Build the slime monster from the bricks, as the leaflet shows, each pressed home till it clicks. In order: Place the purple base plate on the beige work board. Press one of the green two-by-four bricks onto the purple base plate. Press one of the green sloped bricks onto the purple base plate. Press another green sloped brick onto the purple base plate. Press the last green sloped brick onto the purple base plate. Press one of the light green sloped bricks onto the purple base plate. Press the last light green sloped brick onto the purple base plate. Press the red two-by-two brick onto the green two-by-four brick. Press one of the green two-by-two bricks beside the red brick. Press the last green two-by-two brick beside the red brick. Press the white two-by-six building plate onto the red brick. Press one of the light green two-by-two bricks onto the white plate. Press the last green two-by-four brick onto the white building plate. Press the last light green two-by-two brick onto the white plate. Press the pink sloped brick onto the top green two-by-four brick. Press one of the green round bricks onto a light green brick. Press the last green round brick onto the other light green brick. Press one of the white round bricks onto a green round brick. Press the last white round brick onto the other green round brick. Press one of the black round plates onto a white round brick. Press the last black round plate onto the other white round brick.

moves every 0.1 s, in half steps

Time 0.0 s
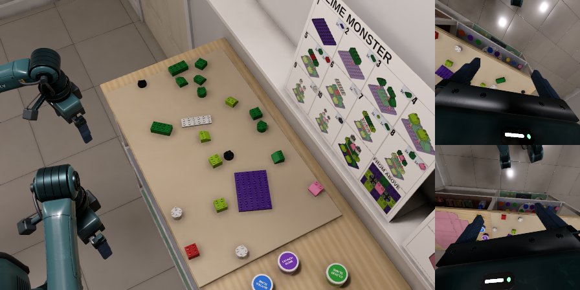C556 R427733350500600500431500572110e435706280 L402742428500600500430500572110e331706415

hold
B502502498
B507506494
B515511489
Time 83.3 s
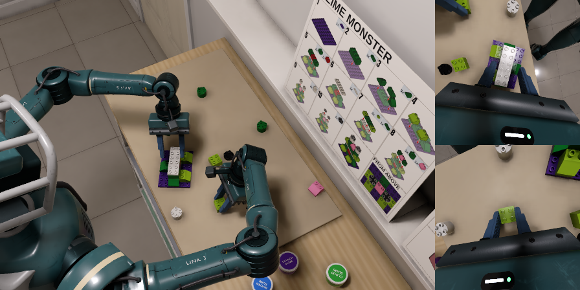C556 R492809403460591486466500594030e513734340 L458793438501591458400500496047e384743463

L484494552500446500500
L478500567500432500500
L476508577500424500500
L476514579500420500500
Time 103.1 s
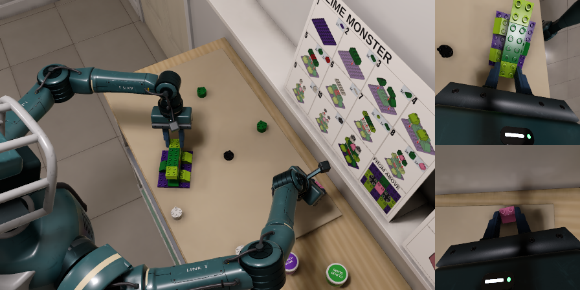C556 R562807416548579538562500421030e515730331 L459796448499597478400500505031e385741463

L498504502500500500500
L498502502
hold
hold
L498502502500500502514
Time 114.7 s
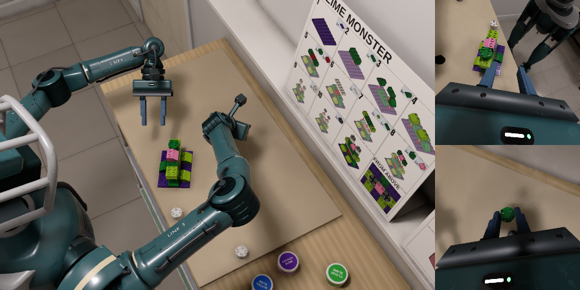C556 R504790457524579556592500461030e502717360 L443781457498564423400500503043e379748464

R403472432500478500500e523470446 L467510527
R401472432500478500500e515470454 L482512514
R402474434500478500500e509470461 L494506507
R401476432498478500500e506472464 L500502502
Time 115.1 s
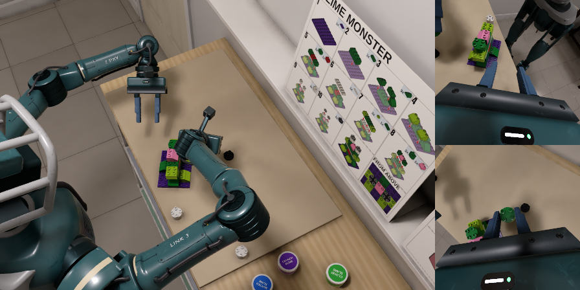C556 R482784442515579560597500476030e506710349 L440783460497564423400500503043e376748465

R401476432498478502500e502476472
R406482437500478502500e499478479
R415496443500480500500
R433506454500484500500
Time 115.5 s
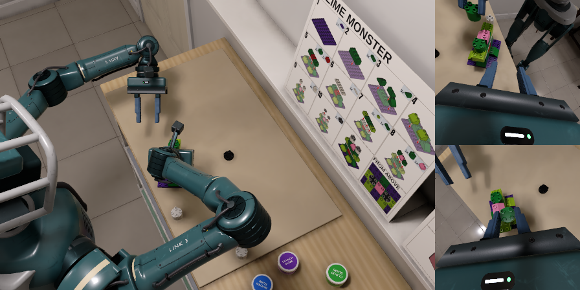C556 R462782428505579561600500492030e506706345 L440783460497564423400500503043e376748465

R456510469500490500500
R477518484
R491532496498498500500
R498532500e501518513
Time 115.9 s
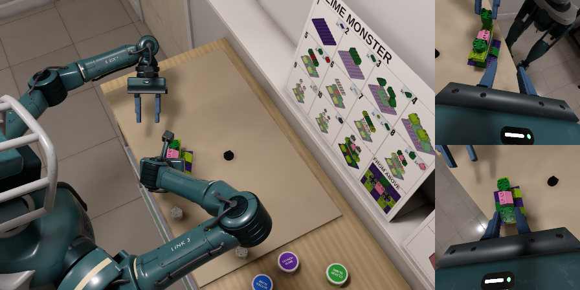C556 R458786425503579561600500495030e507709346 L440783460497564423400500503043e376748465

Re501506504
R500502500
hold
hold
R502506509
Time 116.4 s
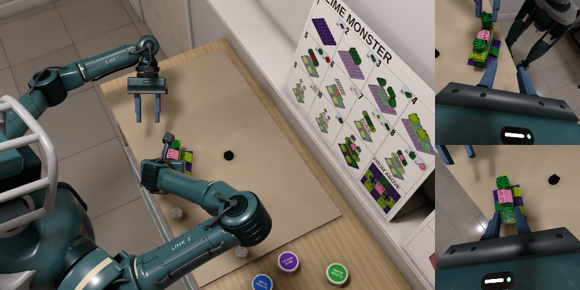C556 R458787425503579561600500495030e507710347 L440783460497564423400500503043e376748465

R503510515
R502514519
R502514519
R496510509
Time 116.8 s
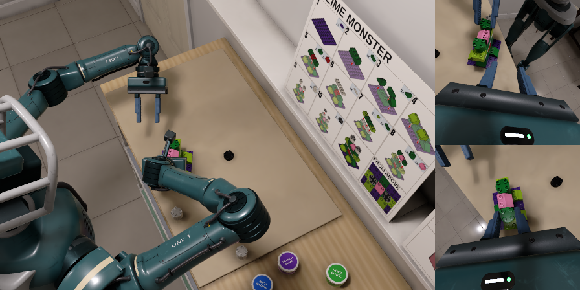C556 R458790428503579561600500495030e506712350 L440783460497564423400500503043e376748465

R493508503
R496514499498498502500
R499522496
R501524494497500503500
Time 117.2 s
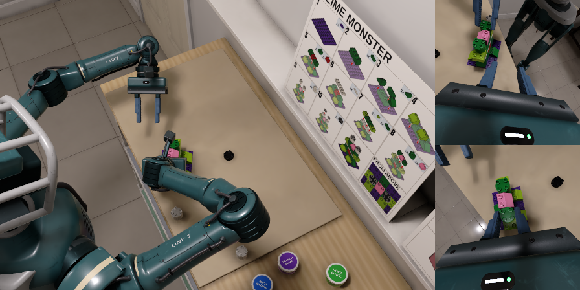C556 R458791428503579561600499496030e507713350 L440783460497564423400500503043e376748465

Re499500504
R499514496
R498506498496500501500
R498504498
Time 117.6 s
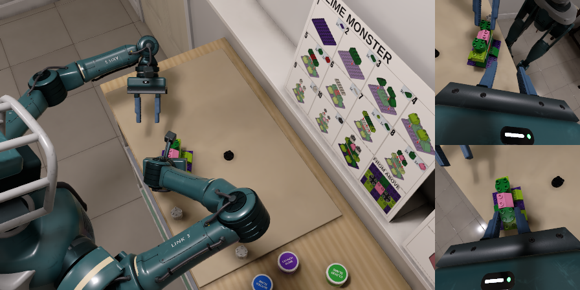C556 R458791428502579562600500496030e506712350 L440783460497564423400500503043e376748465

R498504498498500500500
hold
hold
R498504498498500500513
hold
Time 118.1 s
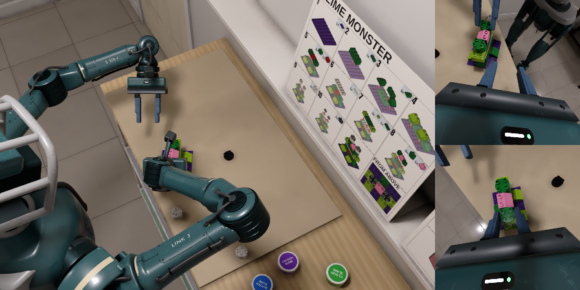C556 R458791428503579561600500496033e506712350 L440783460497564423400500503043e376748465

hold
hold
R502498500
R500490500
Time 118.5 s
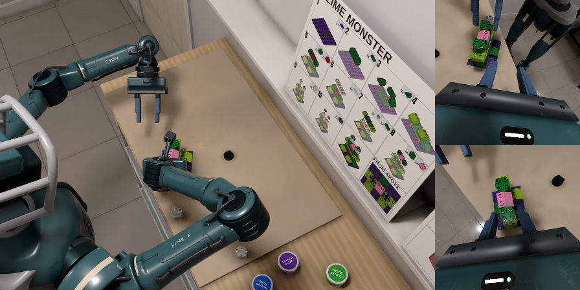C556 R458791428503579561600500496043e506712350 L440783460497564423400500503043e376748465

R500482500 L500500498502498500503
R500472500 L502498492502492500500
R500466498500498500503 L503496486504484501500
R503474495500494500500 L510496476508470502500
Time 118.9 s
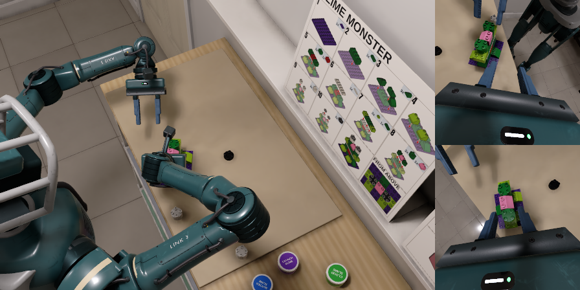C556 R458785428502579561600500497046e506708348 L441783458504566425400499494046e372749467

R509488490500490500500 L514496466510458500500
R515496481498480500500 L514498458512450501500
R520498474496472499500 L514500456514446503500
R526502469496468499500 L516500457511446505500
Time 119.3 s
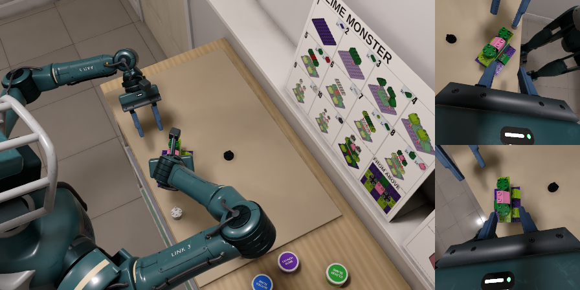C556 R462784423492580559599500514046e508706340 L444782449529574439410500457046e357750469

R526506467496466499500e515504442 L516500457511446507500e454484504
R526508467496464499500e519520443 L516502457510446509500e466478505
R527510465496464499500e519528445 L517500455510446509500
R527510465497464497500e513528454 L515500454508446510500
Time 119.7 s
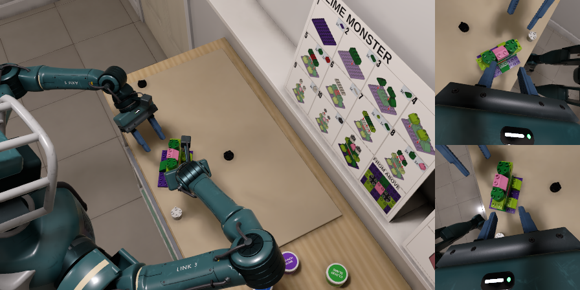C556 R468785416477582553592500539046e512709327 L448782439545580461435500424046e349746470

R526510467497464497500 L514500456508446512500
R524510467497464497500 L516502457506446512500
R525508465497462497500 L516502457506446512500
R527510465497462497500 L516504457505446513500
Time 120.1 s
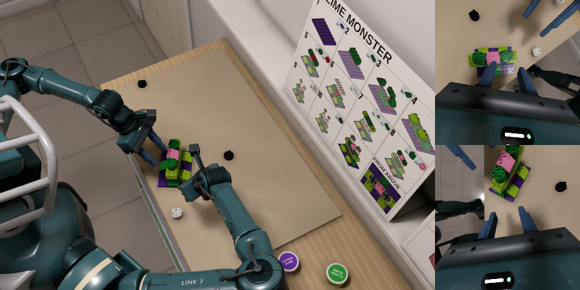C556 R474787408466583543578500563046e514717318 L451783429549586485470500405046e356741470

R526510467497464497500 L516504457503444513500
R524510467497464497500 L516502457501444515500
R524508467498464498500 L514502456499446514500
R526510467498464498500 L516504457499446514500
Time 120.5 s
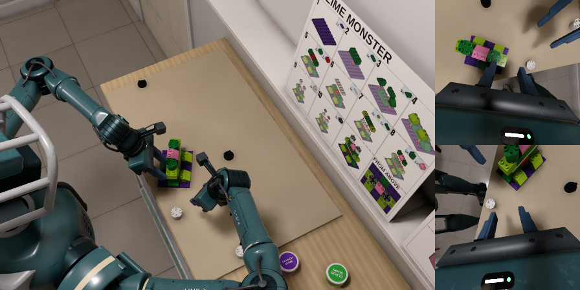C556 R480789401457585531558500581046e515722313 L455784419542591505511500401046e374738467

R526510467498464498500 L514506456497446514500
R526510467498464498500 L514518456497444514500
R524510467499466496500e500500502 L514532456495446513500
R524510467499466496500 L517540455493446511500
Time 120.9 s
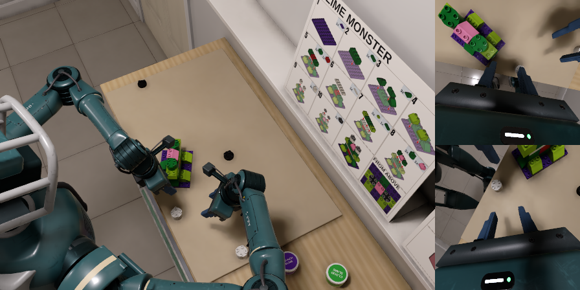C556 R485792393452586518534500594046e515724311 L459789409528595516551500414046e393738459

R526510467499464496500 L514540456491446510500
R526512467499464496500 L513540460492452508500
R526510467499466496500 L512540464492458506500
R526510467499466496500 L508542475495470505500
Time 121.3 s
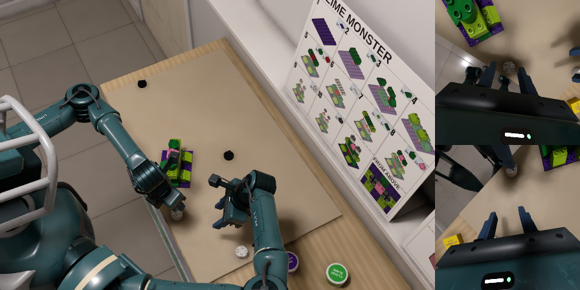C556 R491794386452588504508500600046e516726311 L462798401515597519577500437046e405745449

R526512467499464496500 L506542485497482503500
R524512467499464496500 L504526493498492502500
R526510467499466496500
R526512467501466496500
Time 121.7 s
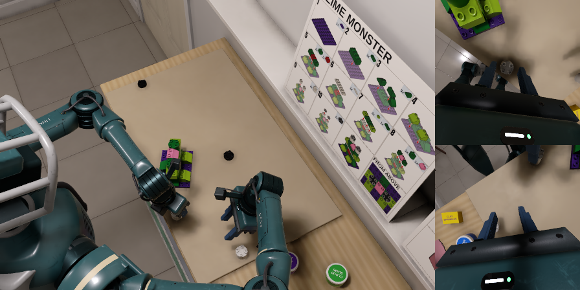C556 R497796379455589491480500598046e516727311 L462802399513597518581500441046e407748446

R526512467501466496500
R524512467500464498500e500494502
R524512467501466496500e500494502
R523512470501468496500e499500494
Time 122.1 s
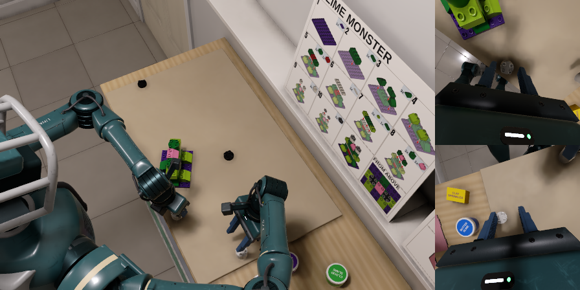C556 R502799371461590481455500589046e516726311 L462802399513597518581500441046e407748446

R520514474501472496500
R515516481500480498500
R509514490500488500500
R505510495
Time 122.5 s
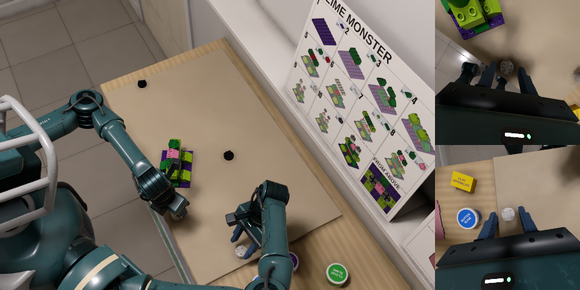C556 R505802368465590476443500582046e516728310 L462802399513597518581500441046e407748446

hold
hold
hold
R500512500 L500514500
R500524500 L500526498
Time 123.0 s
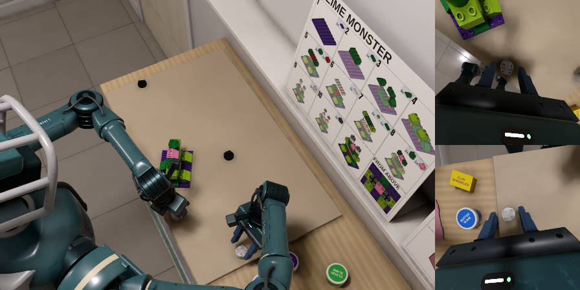C556 R505803367465590476443500582046e516728311 L462803399513597518581500441046e406749446

R500528500 L500528498500498500500
R500524500 L500522498
R500516500 L500516500
R500508500500502498472 L500510500500500500472
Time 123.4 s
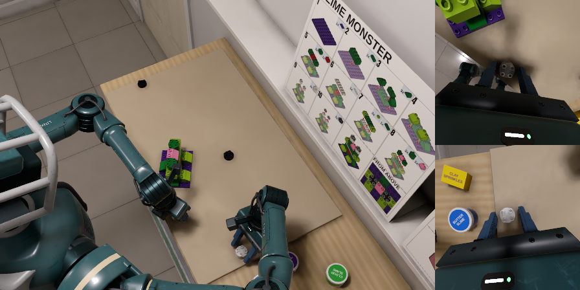C556 R505808367465590476443500582046e516730312 L462808399513597518581500442046e406751445

R500504500
R500500500500500500500
hold
hold
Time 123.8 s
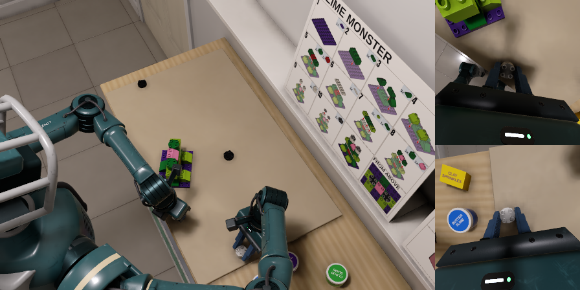C556 R505809367465591476444500583030e516730312 L462809399513597518581500442030e406752445

R500500500
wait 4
L500498500
L500490500
L500480500
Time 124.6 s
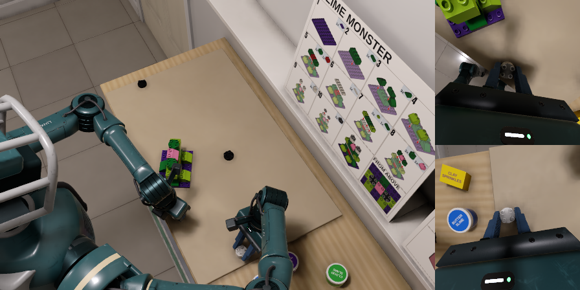C556 R505809367465591476444500583030e516730312 L462807399513597518581500442030e406751446

L500468500
L499456504
L496434516500492500500
L495416532500480500500e492448519
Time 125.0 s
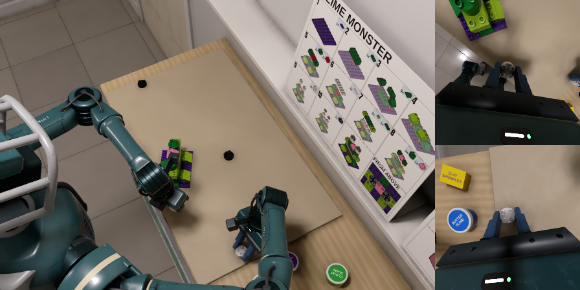C556 R505809367465591476444500583030e516730312 L462795401513597519584500445030e406746447

L492412560500462500500e484426525
Re500502502 L489422584500448502500e470420534
L488454590500444502500e464440531
L487488581500450500500e467474525
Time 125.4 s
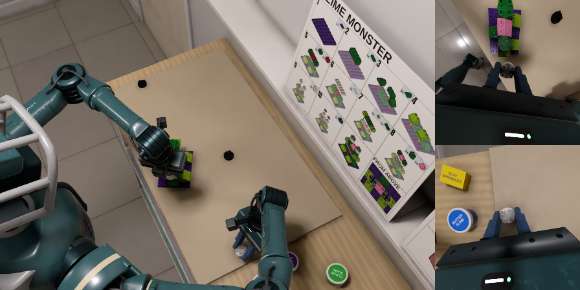C556 R505809367465591476444500583030e516730312 L459782419504598522598500481030e400731454

L493508558502464500500
L496512536502476500500
L498510516
L499504506
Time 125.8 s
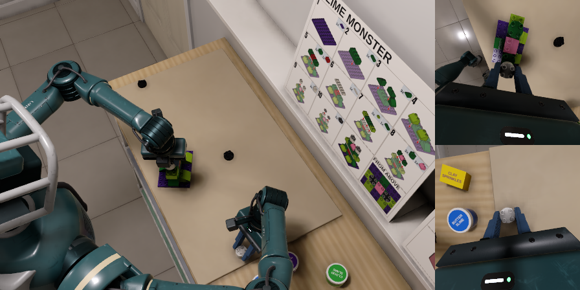C556 R505809367465591476444500583030e516730312 L458783426501597523600500495030e397731456

L500500500500500500500
hold
L500500500
L502506509
L502510517498502500500
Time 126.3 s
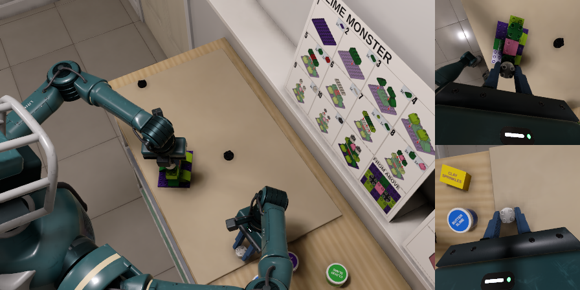C556 R505809367465591476444500583030e516730312 L458784427501597523600500495030e396731456

L501514523
L499516520
L501508506
L503502497
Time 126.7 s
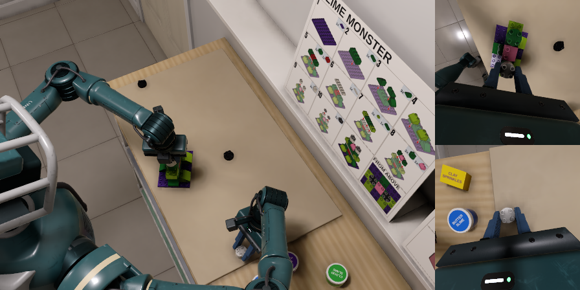C556 R505809367465591476444500583030e516730312 L458786430501598522600500495030e395733458

L502502498
L501504504
L499512504
L498520500500500502500
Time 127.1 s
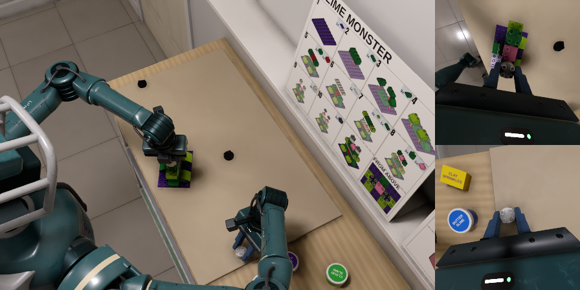C556 R505809367465591476444500583030e516730312 L458786430501598522600500495030e395733458

L498522500
hold
L498512500
L500506500500500500500
L500504500
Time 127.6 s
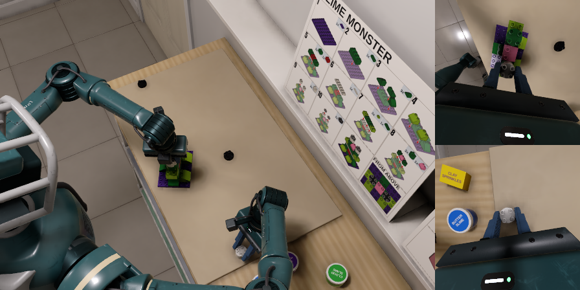C556 R505809367465591476444500583030e516730312 L458787430501598522600500495030e395733458

hold
hold
L500500500
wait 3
L500500500500500500514
hold
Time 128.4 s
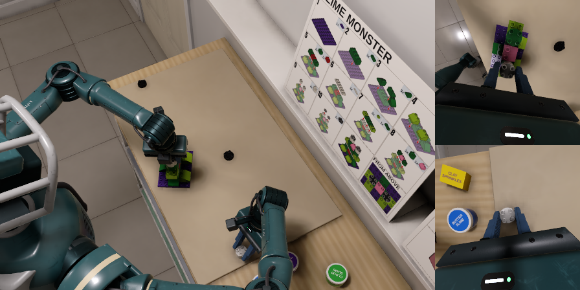C556 R505809367465591476444500583030e516730312 L458787430501598522600500495038e395733458

hold
hold
R500496500 L500498500
R500488500 L500490500
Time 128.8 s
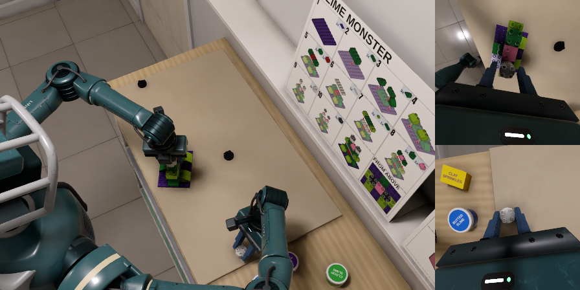C556 R506808367465591476444500583030e516730312 L458786430501598522600500495044e395733458

R500476500 L500480498
R498464500 L500470498
R497458505 L499468506500500500503
R490458516500504500500 L491478522500498500500
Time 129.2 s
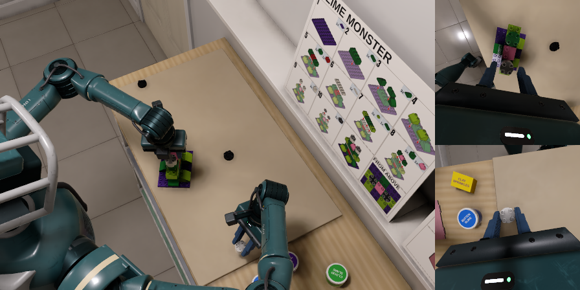C556 R505800368465591477444500583030e516728310 L458780431501598522600500495047e395730458

R479460536500510500500 L483492545502496500500
R465464562500514500500 L475506574504496501500
R455468580500518502500e501480560 L467514599506496499500
R448470591500522502500e498480571 L462520612508494500500
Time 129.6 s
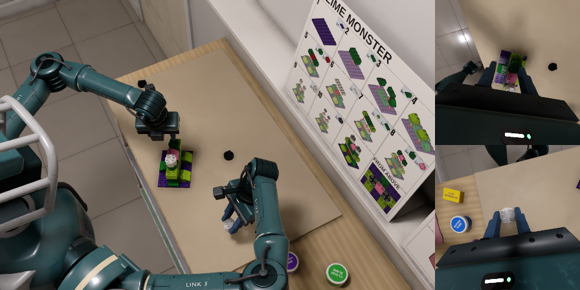C556 R497792383462590480455500589030e516724319 L452782449500597526600500499047e385730463

R445468594500522500500e494482572 L459520614508494500500
R446470592502522500500e490484572 L459522614508494500500
R448470593502524500500 L461524616508494500500
R448470593500524500500 L461524616508492500500
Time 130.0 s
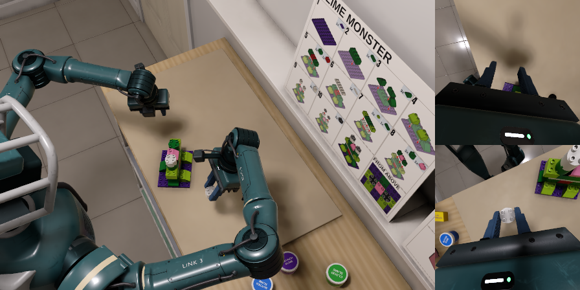C556 R485785404460591488472500596030e513721335 L442787474499595531600500503047e371732468

R446472592500522500500 L459526616508492500500
R446472592502522500500 L459526616508494500500
R448472593502524500500e467482572 L461526616508494500500
R448472593500524500500 L461528616508494500500
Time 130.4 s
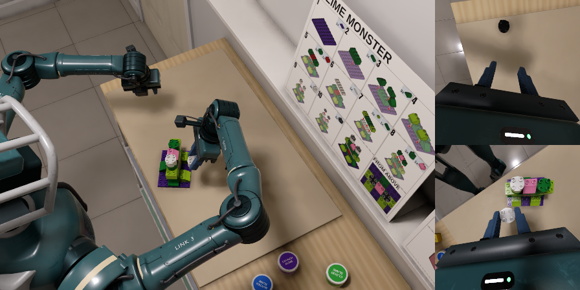C556 R473779424458591495489501599030e507718352 L433793500497593537600500509047e362735470

R448478591500522500500 L462528610508494500500
R453492581502520500500 L465528601508494500500
R462510567502516500500 L472530584508496500500
R475532548502512500500 L483534556
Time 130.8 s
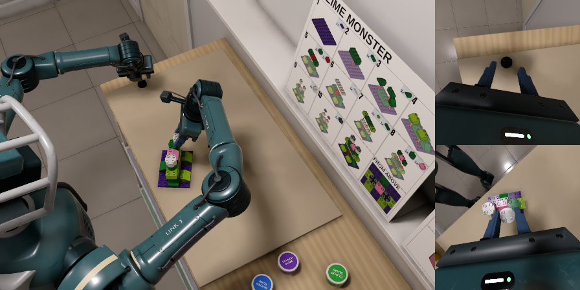C556 R463779441458591501503500600030e498718366 L425799521495591541599500512047e360738470

R486540525 L491530531502498500500
R496524509500502500500 L497516512
hold
hold
